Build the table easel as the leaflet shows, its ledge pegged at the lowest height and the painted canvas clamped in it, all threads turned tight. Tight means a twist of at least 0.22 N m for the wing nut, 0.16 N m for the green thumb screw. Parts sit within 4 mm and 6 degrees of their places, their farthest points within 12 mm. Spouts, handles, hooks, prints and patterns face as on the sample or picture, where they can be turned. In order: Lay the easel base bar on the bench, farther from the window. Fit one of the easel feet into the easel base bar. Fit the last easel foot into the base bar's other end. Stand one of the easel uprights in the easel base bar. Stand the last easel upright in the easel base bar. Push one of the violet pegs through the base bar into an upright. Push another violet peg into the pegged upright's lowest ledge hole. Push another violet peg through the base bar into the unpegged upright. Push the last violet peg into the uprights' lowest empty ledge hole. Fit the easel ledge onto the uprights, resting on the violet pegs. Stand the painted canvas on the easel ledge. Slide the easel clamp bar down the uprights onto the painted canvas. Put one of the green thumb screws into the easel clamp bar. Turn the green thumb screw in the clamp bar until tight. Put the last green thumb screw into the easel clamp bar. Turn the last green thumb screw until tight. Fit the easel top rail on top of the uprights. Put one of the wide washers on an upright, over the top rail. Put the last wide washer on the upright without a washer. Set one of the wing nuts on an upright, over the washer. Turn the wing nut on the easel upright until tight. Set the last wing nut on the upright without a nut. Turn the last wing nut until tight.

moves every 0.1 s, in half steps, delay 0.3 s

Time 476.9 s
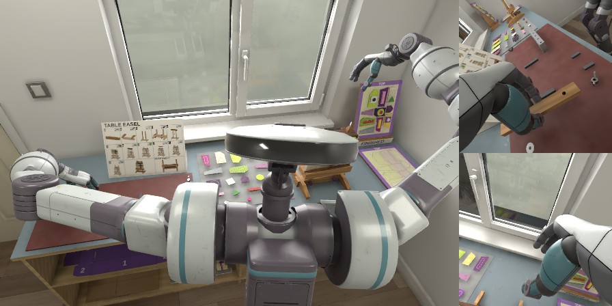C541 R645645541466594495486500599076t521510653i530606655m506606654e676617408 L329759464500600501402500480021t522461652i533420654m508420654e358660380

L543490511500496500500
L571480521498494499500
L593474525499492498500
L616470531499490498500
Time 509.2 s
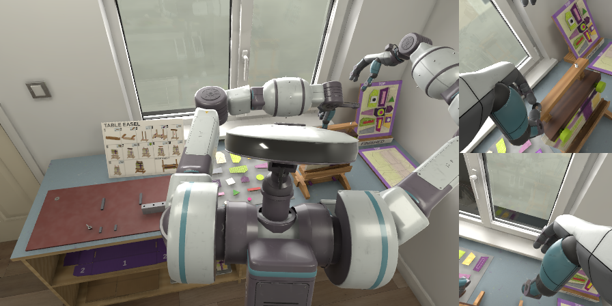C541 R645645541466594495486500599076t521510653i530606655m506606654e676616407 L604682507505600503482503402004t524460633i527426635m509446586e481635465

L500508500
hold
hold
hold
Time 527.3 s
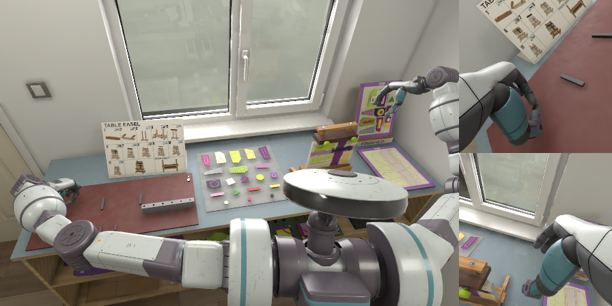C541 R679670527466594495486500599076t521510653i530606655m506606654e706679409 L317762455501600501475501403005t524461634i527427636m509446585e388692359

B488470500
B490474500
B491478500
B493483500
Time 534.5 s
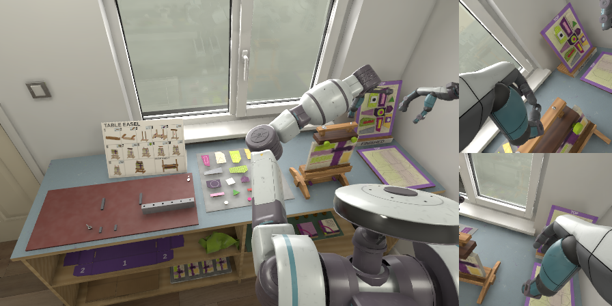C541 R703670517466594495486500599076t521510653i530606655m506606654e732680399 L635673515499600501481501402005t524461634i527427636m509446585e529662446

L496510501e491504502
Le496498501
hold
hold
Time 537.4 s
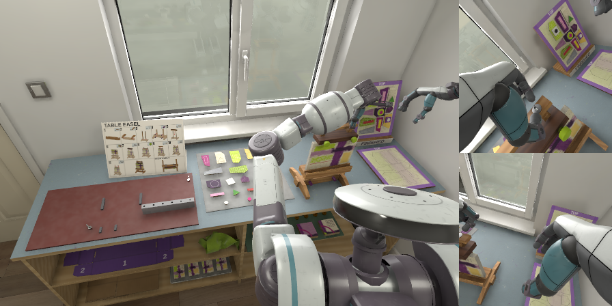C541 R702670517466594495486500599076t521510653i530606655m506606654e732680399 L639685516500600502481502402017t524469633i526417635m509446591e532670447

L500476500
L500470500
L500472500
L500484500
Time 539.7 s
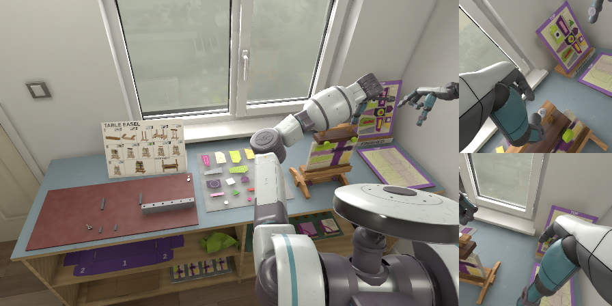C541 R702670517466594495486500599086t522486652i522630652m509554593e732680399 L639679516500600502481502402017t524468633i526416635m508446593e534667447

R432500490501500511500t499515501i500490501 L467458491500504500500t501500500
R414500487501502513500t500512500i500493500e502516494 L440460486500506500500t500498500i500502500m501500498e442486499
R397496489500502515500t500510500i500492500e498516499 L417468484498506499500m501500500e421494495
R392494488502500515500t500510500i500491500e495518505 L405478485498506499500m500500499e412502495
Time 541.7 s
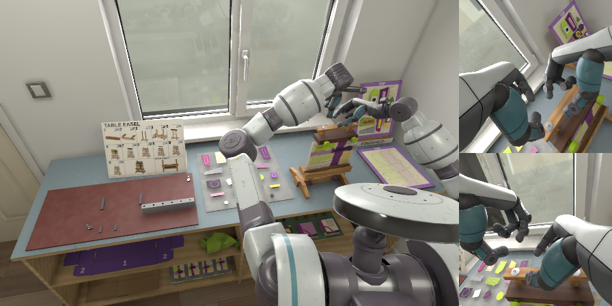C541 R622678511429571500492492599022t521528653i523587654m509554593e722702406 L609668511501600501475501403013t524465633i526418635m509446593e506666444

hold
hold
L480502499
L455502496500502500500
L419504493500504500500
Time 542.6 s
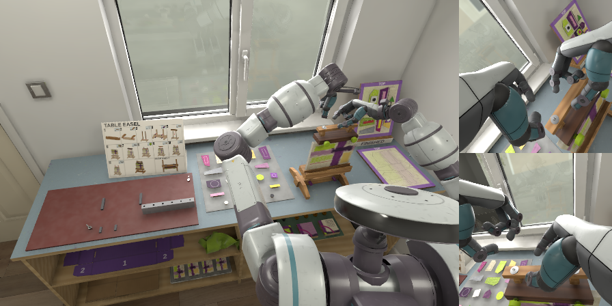C541 R622678511429570500492492599023t521528653i522588655m509554593e722702406 L600668510501600501474502404013t524465633i526418635m509446593e499668442

L369516488498504499500e398524448
L367520487498504499500e401526443
L367522485498504501500e405524437
L369522486499504502500e408524432
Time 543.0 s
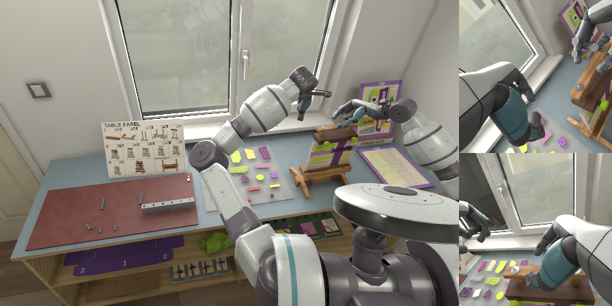C541 R622677511429571500492492599023t521528653i522588655m509554593e722702406 L574670508502600501471502404013t524465633i526418635m509446593e477673434

L372524484500504500500e413522429
L370526484e418520426
L370530484498502499500e423520424
L370530484498504499500e428516421
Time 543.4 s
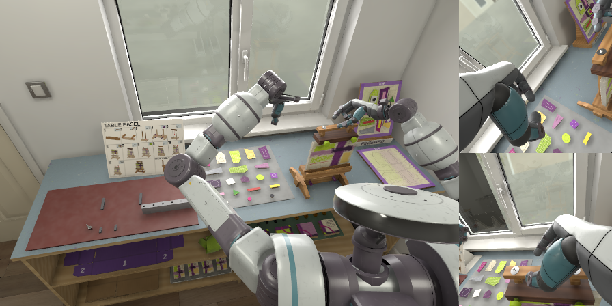C541 R622677511429571500492492599023t521528653i522588655m509554593e722702406 L547675505501600501468502405013t524465633i526418635m509446593e456679421

L372532482e434514420
L372530482500502500500e437510417
L373532480499502502500e442504416
L373534479499504502500
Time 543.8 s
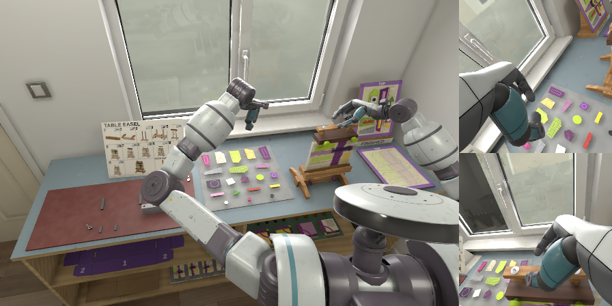C541 R622678511429571500492492599023t521528653i522588655m509554593e722702406 L520681501502600501466502406013t524465633i526418635m509446593e440683404

L373536479
L374538477498502499500
L374538477498502499500
L374540475
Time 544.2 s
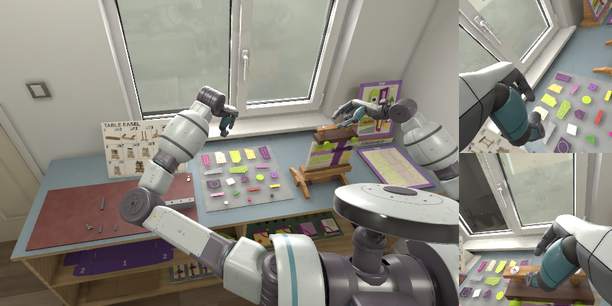C541 R622677511429571500492492599023t521528653i522588655m509554593e722702406 L493687498501600501464502407013t524465633i526418635m509446593e427685387

L375540473500502500500e470486426
L377540471500504500500e474484427
L377542471e478482434
L378546469499502502500e482482437
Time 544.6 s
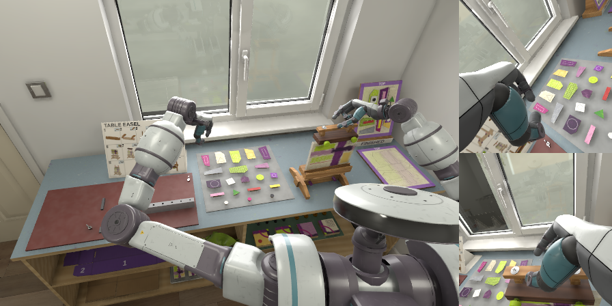C541 R622678511429571500492492599023t521528653i522588655m509554593e722702406 L467696493502600501463501407013t524465633i526418635m509446593e419685370

L378546467499502502500
L381546466500504500500
L381546464
L382550460500502500500
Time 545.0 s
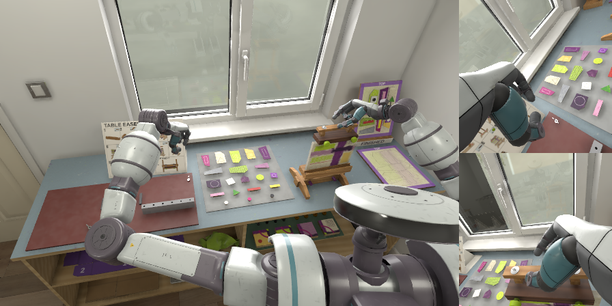C541 R622678511429571500492492599023t521528653i522588655m509554593e722702406 L441704487502600501461501408013t524465633i526418635m509446593e415681356

L385550459499502502500
L385552457499504502500
L386552455
L389556452499502502500
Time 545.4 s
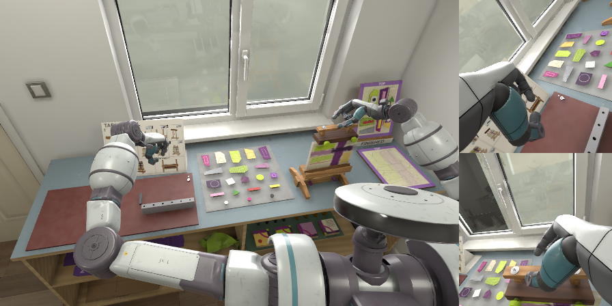C541 R622678511429571500492492599023t521528653i522588655m509554593e722702406 L417714479502600501459502409013t524465633i526418635m509446593e413678346

L392556448499504502500
L393556444
L395558443499504502500
L398562440
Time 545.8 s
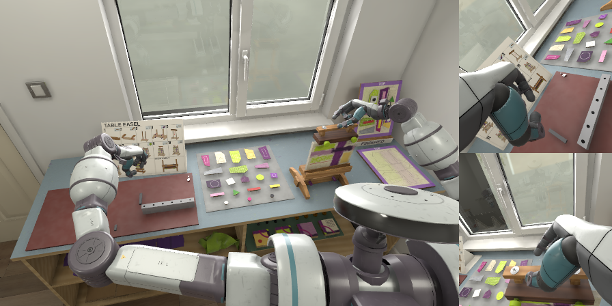C541 R622678511429571500492492599023t521528653i522588655m509554593e722702406 L393726470502600501457502410013t524465633i526418635m509446593e412676341

L403564437499504502500
L407564432
L410564426498504501500
L413566421498504501500
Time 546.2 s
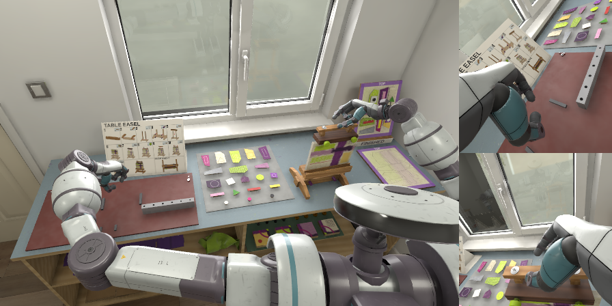C541 R622677511429571500492492599023t521528653i522588655m509554593e722702406 L371738458501600501454502411013t524465633i526418635m509446593e412677340

L422568421499504502500
L435572427
L450572439498502501500e507534535
L471564463498502501500e510532534
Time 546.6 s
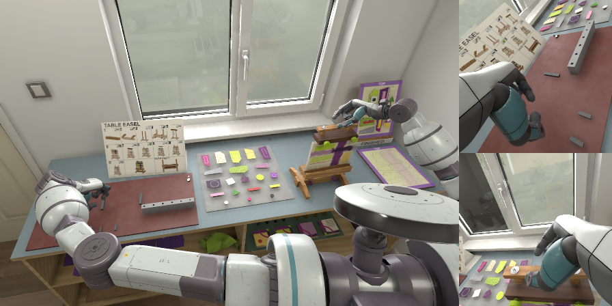C541 R622677511429571500492492599023t521528653i522588655m509554593e722702406 L352751443501600501452502413013t524465633i526418635m509446593e412682343

L489548487
L499530498
hold
hold
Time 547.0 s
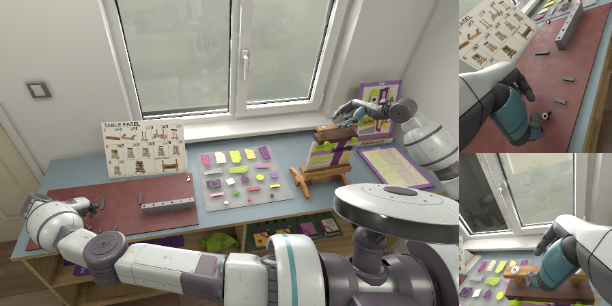C541 R622678511429571500492492599023t521528653i522588655m509554593e722702406 L341766430501600502450502413013t524465633i526418635m509446593e414689349

hold
L502510499500496500500
L502520499500490500500
L501528496
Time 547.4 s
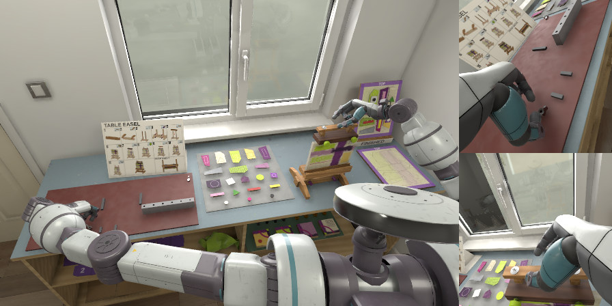C541 R622677511429571500491492599023t521528653i522588655m509554593e722702406 L341769429500600501450501413013t524465633i526418635m509446593e415691351

L501528498500496500500
L502530501
L499526502
hold
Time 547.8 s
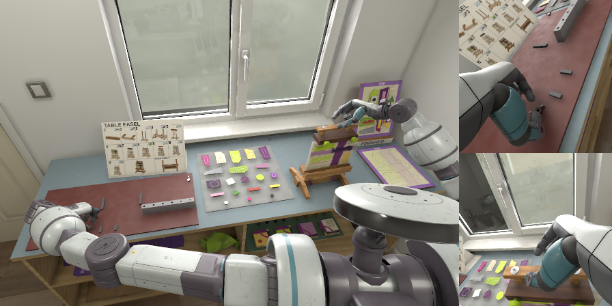C541 R622677511429571500491492599023t521528653i522588655m509554593e722702406 L341773429500600500454501411013t524465633i526418635m509446593e414691348

L500504500
hold
Lt500497500i500503501
Lt500495500i500504501
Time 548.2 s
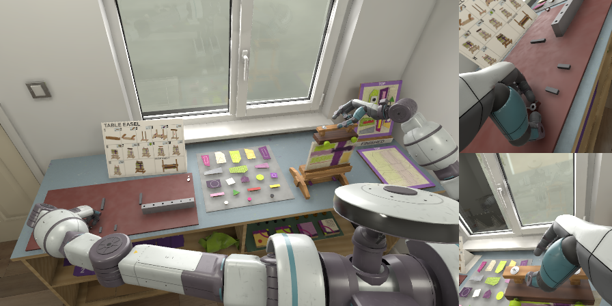C541 R622678511429571500492492599023t521528653i522588655m509554593e722702406 L341777429500600501454501411013t524465633i526419635m509446593e415694350

Li500504501
Li500505500
Li501505500
Lt500499500i501505500
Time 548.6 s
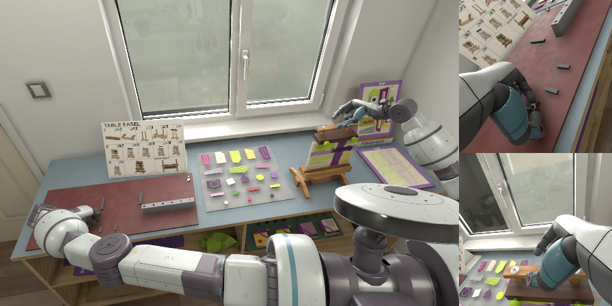C541 R622678511429571500492492599023t521528653i522588655m509554593e722702406 L341777429500600501454501411008t524462633i526421635m509446593e415694350

Lt500497500i500505500
Lt500496500i499500500
Lt500499499i500501500m500500499
Lt501498498i501502499m500500496
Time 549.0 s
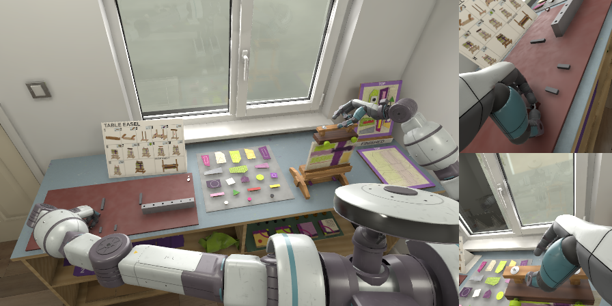C541 R622678511429571500491492599023t521528653i522588655m509554593e722702406 L341777429500600501454501411004t524460634i527426635m509446593e415694350

Li501504498
Lt501496498i501505498m500500496
Lt500497499i500503499m500500496
Lt500498500i500502500m500500496
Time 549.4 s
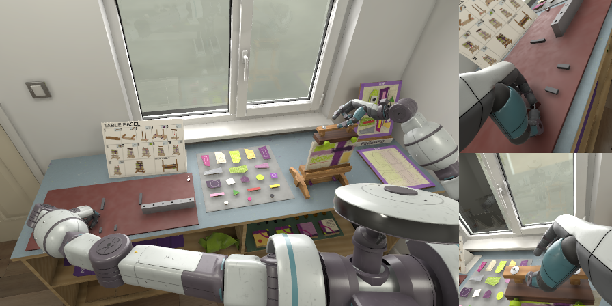C541 R622678511429571500491492599023t521528653i522588655m509554593e722702406 L341777429500600501454501411003t524459633i527427635m509446592e415694350

Li500501500m500500496
L500496500
L500488500t500498499
L499478502
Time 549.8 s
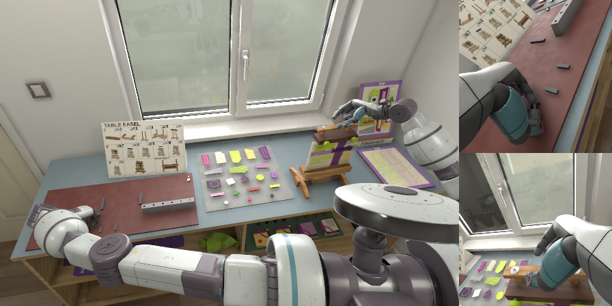C541 R622678511429571500491492599023t521528653i522588655m509554593e722702406 L341778429500600501454501411002t524459633i527428635m509446586e415694350

L500472500
L500472500
L498476499i500502499m500500501
L500484500
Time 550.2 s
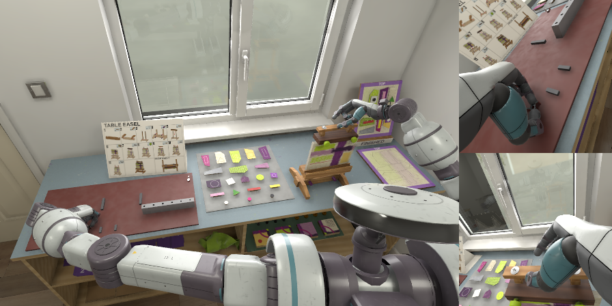C541 R622678511429571500491492599023t521528653i522588655m509554593e722702406 L341775429500600500454501411002t524459633i527428635m509446584e414692348

L500492500
hold
hold
hold
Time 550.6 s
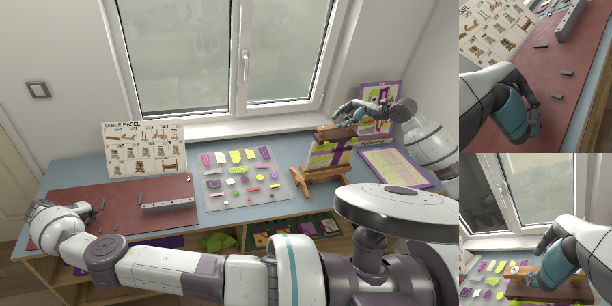C541 R622677511429571500492492599023t521528653i522588655m509554593e722702406 L341770429500600501454501411002t524459633i527428635m509446585e414690347

R500510500 L513496514498496499500
R500522500 L531490531496494499500
R501530502 L555480550497492497500
R503532503498500501500 L574474565495488497500
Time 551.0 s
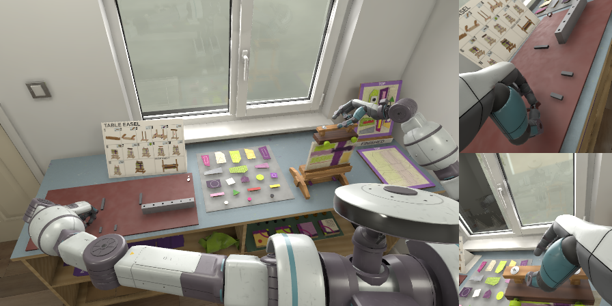C541 R622678511429571500491492599023t521528653i522588655m509554593e722702406 L342770430500600500455500411002t524459633i527428635m509446585e413689346

R501530502 L588466575493486496500
R500526500t500501500i500499500 L597462578493486496500
R500514500t500505500i500496500 L603458573495486497500t500497499i500503499m500499499
R500504500 L606456570495488497500i501503499m500499498
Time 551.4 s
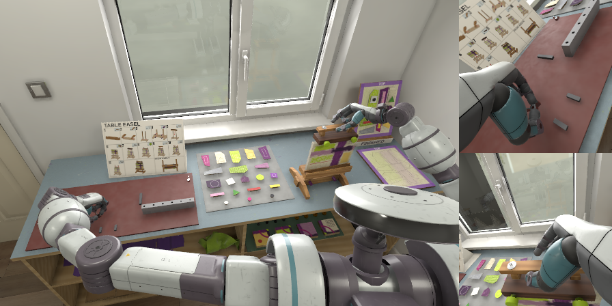C541 R622684511429570499492493599023t521528653i522588655m509554593e723705404 L356765442503600495462497407002t524459633i527428635m509446585e412683341

Ri500496500 L605450563494488498500m500499497
Rt500503500i501496500 L608452562494486498500t501496498i501504498m500500497
Rt500503500i501496500 L609450556497486497500m500500497
Rt500503500i501496500 L610448554497488497500i500504498m500499497
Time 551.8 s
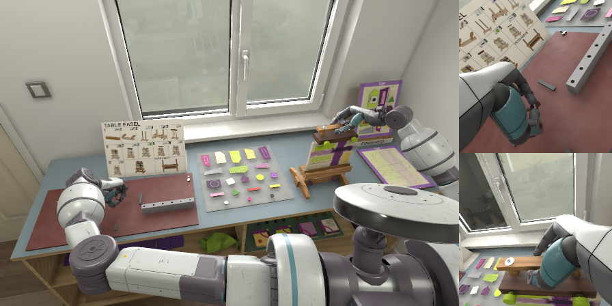C541 R622686511429570499491493599017t522532653i523585655m509554593e723706404 L378756456505599490471492405003t524459633i527428635m509445583e412678339

Rt500503500i500496500 L611446548496488499500t500496499
Rt500503500i500496500 L612446546496488499500
Rt499500500i500501500 L613444543496488499500
Rt500509497i501490497m500500498 L611444540496488499500e503510528
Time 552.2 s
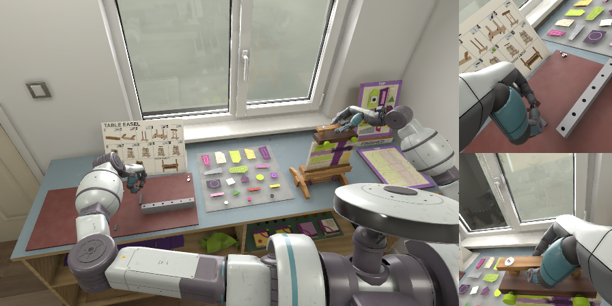C541 R622686511429570499491493599012t522535653i524581655m509554593e723706404 L397746466506599488479489403002t524459633i527428635m509444580e412677339

R500502500t502520494i503480493m500499496 L614444539496488499500
R500504500t503529490i505471489 L616442537496488499500
Ri505473490m500500496 L617442533496488499500
Rm500500496 L613444532496488499500
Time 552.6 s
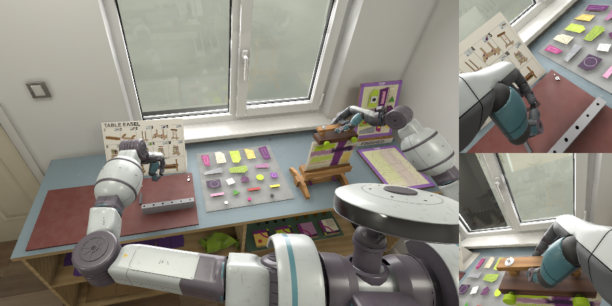C541 R622686511429570499491493599010t521537653i523579654m509555592e723706404 L420735475507599485487486402003t524459633i527428635m509444579e412680343

Rm500500496 L614444530498488501500
Rm500500496 L616444529498486501500e521520570
Rm500500496 L617442527498486501500e525514577
L617442525498488501500e531512585
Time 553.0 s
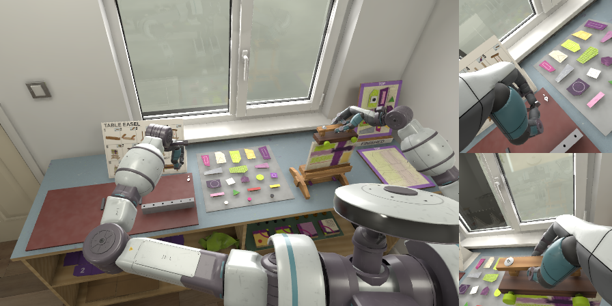C541 R622686511429570499492493599008t521537652i525577654m509554587e723706404 L445723482509598484496484401003t524459633i527428635m509444579e414684353

Rt504528490m500500496 L618444523497488503500e536514588
L618444523497488503500e543510594
L619444521498486501500e548504598
Rm500501498 L619444519498486501500e554498599
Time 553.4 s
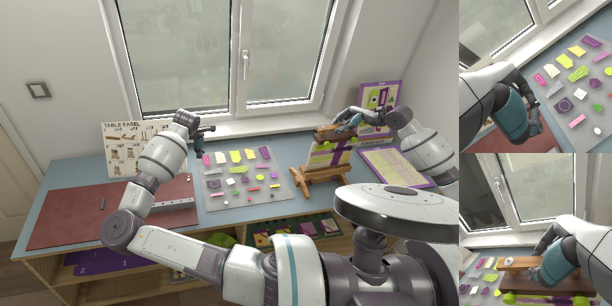C541 R622686511429570499492493599008t521538652i525577654m509554583e723706404 L469710487509598483506482402003t524459633i527428635m509444579e419688368

L619446519499486504500e562492601
L619446519499486504500e568484601
L621448518499486504500e573480598
L622450516501486504500e580478596
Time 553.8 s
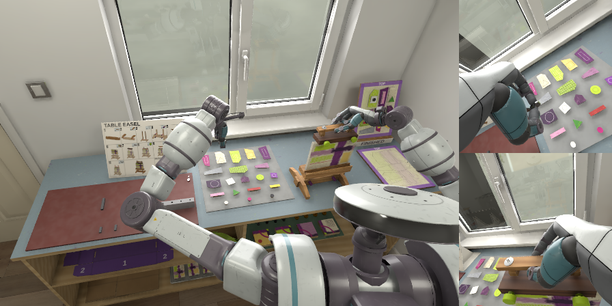C541 R622687511429570499492493599008t522538652i525577654m509555579e723706404 L493699491509598482516481403003t524459633i527428635m509444579e429689388

L623450514501484504500e578452587
L623452514501484504500e570410572
L624452515500482506500e563382558
Re500502500 L625454513503482505500e571366550
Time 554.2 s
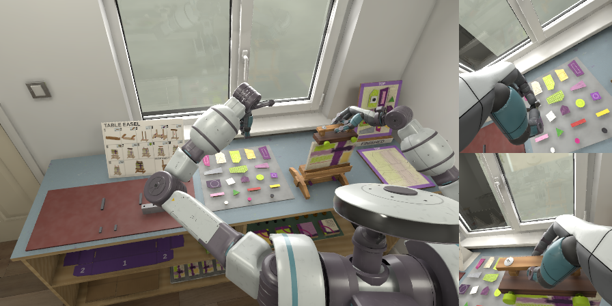C541 R622687512429570499491493599008t522538652i525577654m509555579e723706403 L522687495508598483529482406003t524459633i527428635m509444579e447683412

Re500502500 L625456513503480505500e579362544
L625458513503478505500e592358535
L627464513505476505500e606358528
L629468514507476506500e622370524
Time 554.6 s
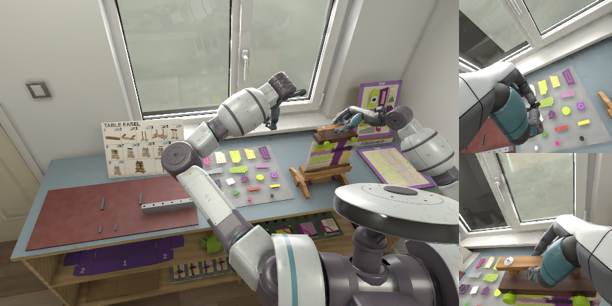C541 R622687511429570499491493599008t522538652i525577654m509555579e723706403 L544678498506599485540484410003t524459633i527428635m509444579e458664422

Re502494499 L631474514506474508500e637388522
L633484515508470508500e650418526
L632496517510466509500e660432520
L628512518512464509500e663460519
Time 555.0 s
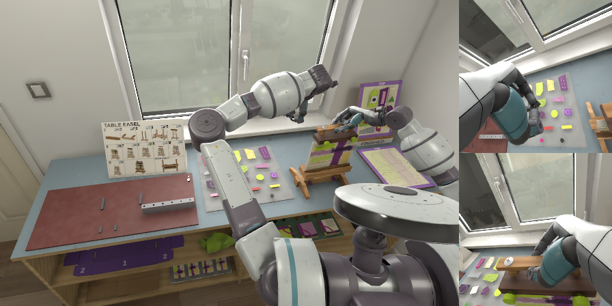C541 R622687511429570499491493599008t522538652i525577654m509555579e723706404 L570671500503599488556488418003t524459633i527428635m509444579e480635428

L609524519512464507500e646488518
Rt505528490m500501500 L587542517511468507500
L548548513507478504500
L519546505
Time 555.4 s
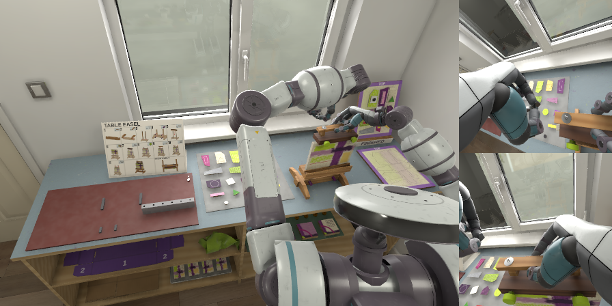C541 R622687511429570499491493599008t522538652i525577654m509555579e723705403 L597671504499600495575497434003t524459633i527428635m509444579e512621433

L499526502502498501500
Lt501497500i501503499
Lt500498500m500501502
Lm500501504
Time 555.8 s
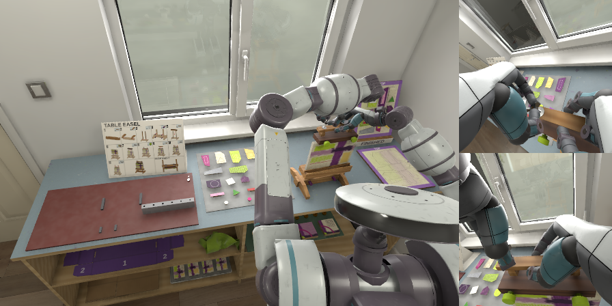C541 R622687512429570499491493599009t523538652i525577654m509556579e723706403 L606681506497600499583502444003t524459633i527428635m509444579e529625437

L502502501m500501504
L498506499494500498500m500501504e502496499
L498508499488500497500e505494497
L498508499490500497500e507488496
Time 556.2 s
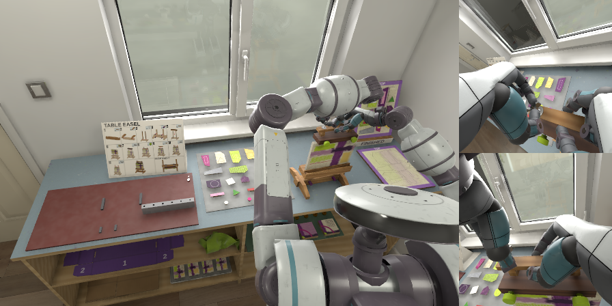C541 R622687511429570499491493599009t523538652i525578654m509556579e723706403 L606681506497600499583502444002t524459634i528428635m509445582e529625437

L500508500e505488495
L500506500e503492497
L500506500
L500506500
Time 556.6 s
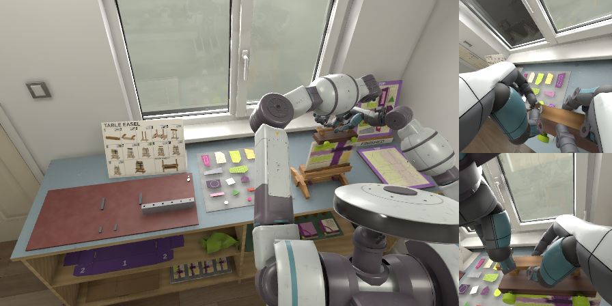C541 R622687512429570499491493599009t523538652i525577654m509556579e723706403 L606682506498600493583498444002t524459634i528428635m509446585e530624436

L499508502
hold
hold
Lt501496499m500500499
